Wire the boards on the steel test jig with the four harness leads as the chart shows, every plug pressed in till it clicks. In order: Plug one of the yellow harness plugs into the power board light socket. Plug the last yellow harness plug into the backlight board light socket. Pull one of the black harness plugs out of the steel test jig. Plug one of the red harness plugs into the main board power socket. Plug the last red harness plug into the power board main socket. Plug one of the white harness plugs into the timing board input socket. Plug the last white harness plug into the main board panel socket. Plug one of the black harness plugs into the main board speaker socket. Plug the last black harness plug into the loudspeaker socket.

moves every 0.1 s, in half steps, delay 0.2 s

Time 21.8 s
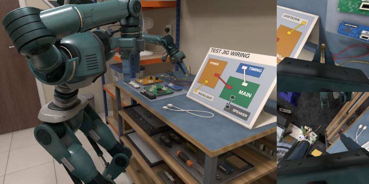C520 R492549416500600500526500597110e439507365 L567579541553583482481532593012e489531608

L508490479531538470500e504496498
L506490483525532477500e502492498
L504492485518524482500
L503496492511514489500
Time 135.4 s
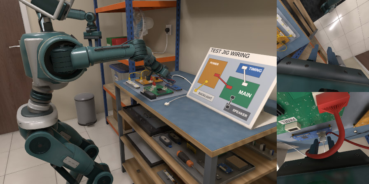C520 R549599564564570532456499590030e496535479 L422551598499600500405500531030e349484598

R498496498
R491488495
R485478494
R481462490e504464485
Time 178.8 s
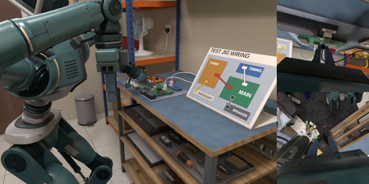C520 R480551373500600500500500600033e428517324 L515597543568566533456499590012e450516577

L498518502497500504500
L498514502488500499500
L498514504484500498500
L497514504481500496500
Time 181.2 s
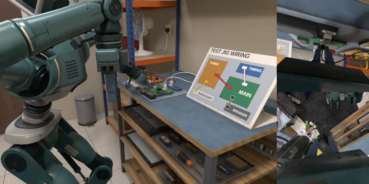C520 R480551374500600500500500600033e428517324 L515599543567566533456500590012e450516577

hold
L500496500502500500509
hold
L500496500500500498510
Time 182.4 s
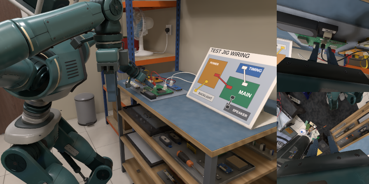C520 R480551374500600500500500600033e428517324 L515597543567567532456500590026e449516578

L487440493496496498500
L504426502490490497503
L525416511479480494500
L547412521469470490504
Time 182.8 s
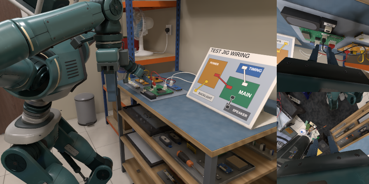C520 R480551374500600500500500600033e428517324 L512589541567567532455501589026e444512579

L564418527460462487500
L572430532456456487500
L571440534454452489500
L560450531455452491500
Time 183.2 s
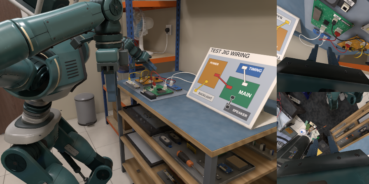C520 R480551374500600500500500600033e428517324 L521571545565570531439524575030e437509581

L548462527459458493500
L535472520469468496500
L520484514480478498500
L509492507488488499500
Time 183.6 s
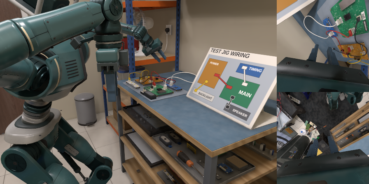C520 R480551374500600500500500600033e428517324 L534559552559576528421548538030e440506578

L502496504
hold
hold
hold
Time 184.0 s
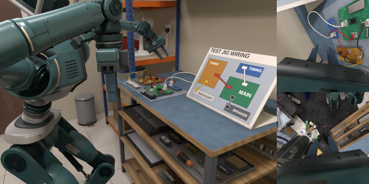C520 R480551374500600500500500600033e428517324 L537557554557578526418552524030e441505577

B500502501
B499508504
B497515508
B495522512
B495527515
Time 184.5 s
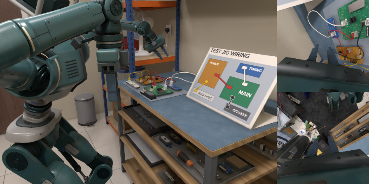C520 R480551375499600500499500600033e429517325 L536557555557578526418552524030e441505579

B494531517
B494532518
B494530517
B495526515
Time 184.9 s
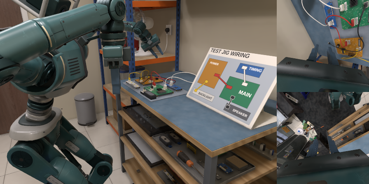C520 R481551390499600500495500600033e432517337 L529557572555578529417552521030e433505592

B496520511
B498513507
B499506503
hold
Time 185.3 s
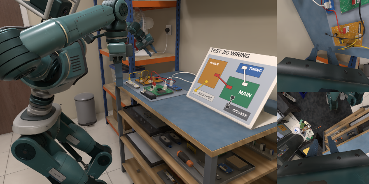C520 R482551405500600500491500600033e435517351 L521557590554578531416552517030e424505605

hold
hold
hold
hold
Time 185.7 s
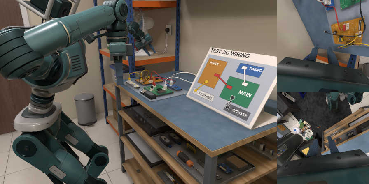C520 R482551407500600500490500600033e435517352 L521557592554578531416552516030e423505606

L502500496502508498500
L505498493505516495500
L511496489511528491500
L514494482516540486500
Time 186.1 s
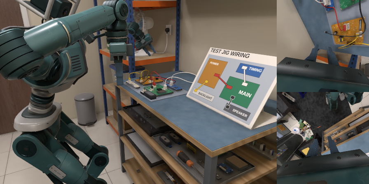C520 R482551407500600500490500600033e435517352 L521557591556577530417552520030e423505606

L513492478522548479500
L511490476525554475500
L507486477531554472500
L504484479535550470500
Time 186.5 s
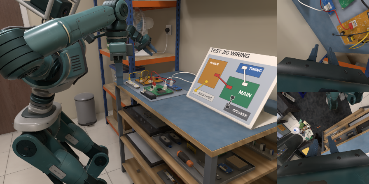C520 R482551407500600500490500600033e435517352 L524555588573566520435556551030e418510610

L502482482536546467500
L498482484540544465500
L496482484544540464500
L494484487546536466500
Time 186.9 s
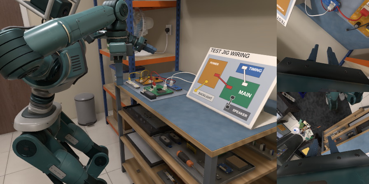C520 R482551407500600500490500600033e435517352 L525551583590543504473549583030e409521614

L495486489551532468500
L493488493552528468500
L495492493554526467500
L497496494555526469500
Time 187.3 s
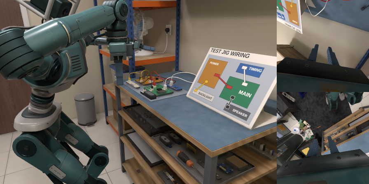C520 R482551407500600500490500600033e435517352 L523548580598520490506516598030e402533616

L498500496551522476500
L498500498548518478500
L500504500550518480500
L502508502554518481500
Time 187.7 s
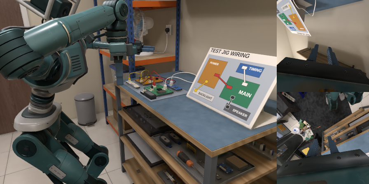C520 R482551407500600500490500600033e435517352 L523547579597506478523474594030e398538616

L504512502558520481500
L506516501558520483500
L508520503559518487500e509542495
L509522505559518489500e515536494
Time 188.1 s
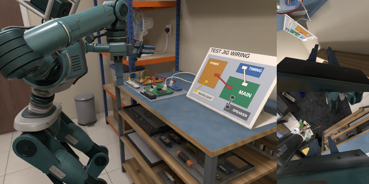C520 R482551407500600500490500600033e435517352 L523549579594503466528435571030e398545615

L509526509559520491500
L511526511560520493500
L514530512560520495500
L514534516562522499500
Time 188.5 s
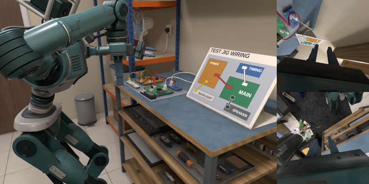C520 R482551407500600500490500600033e435517352 L525554581589514456529409531030e401553614

L517538520563522503500
L519540522563522505500
L519542524563522508500
L519544528564522512500
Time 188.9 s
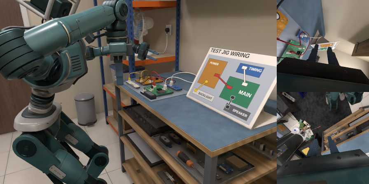C520 R482551407500600500490500600033e435517352 L529562584581535454529406482030e409556613

L522546532562522515500
L522548534560524517500
L524548535561524521500
L525548539561522523500
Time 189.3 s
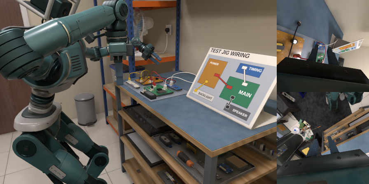C520 R482551407500600500490500600033e435517352 L534572591570562464530429436030e421558611

L527548541559520525500
L527550543558520529500
L527546541554520530500
L525538537548518527500
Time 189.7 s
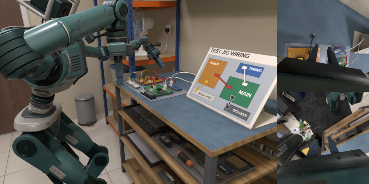C520 R482551407500600500490500600033e435517352 L539582599552585487525471408030e436556605

L518530530539512520500
L513520521526508513500
L507512511515504508500
hold
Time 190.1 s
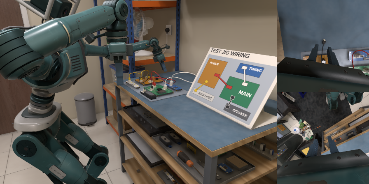C520 R482551407500600500490500600033e435517352 L544590607535593512516506401030e450553597

hold
hold
L500502500
hold
hold
